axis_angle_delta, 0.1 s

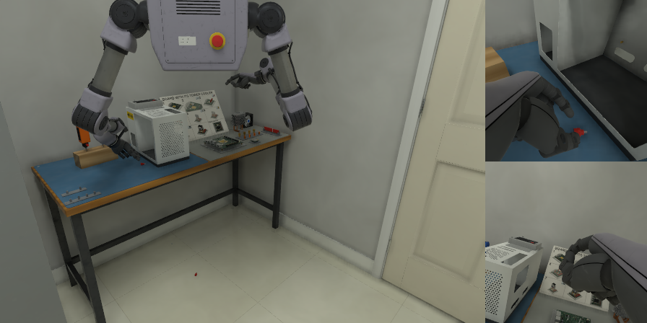R 418 -141 1110, 13 60 -79, 75 46 47, 0, tips 33 78 95, 26 110 121, 5 40 64, -11 38 58, -27 36 55. L 384 351 795, 4 -61 -79, -94 -28 16, 12, tips 15 -26 124, 22 -64 125, 5 -43 73, -11 -40 65, -27 -38 59. Base. Camera -1043 -34 1353, 92 -9 -38, -10 -100 1

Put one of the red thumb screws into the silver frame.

right position: 0.0 0.0 0.0; thumb: 0.0 0.0 0.0; index: 0.0 0.0 0.0; middle: 0.0 0.0 0.0; ring: 0.0 0.0 0.0; little: 0.0 -0.1 0.1
left position: 0.0 0.0 -0.8; rotation: -0.82 0.48 -0.32 0.4; gripper: 1.0; thumb: 0.0 -0.3 0.0; index: 0.0 0.0 0.0; middle: 0.0 0.0 0.1; ring: 0.0 0.0 0.0; little: 0.0 0.0 0.0
base: 0.0 0.0 0.0
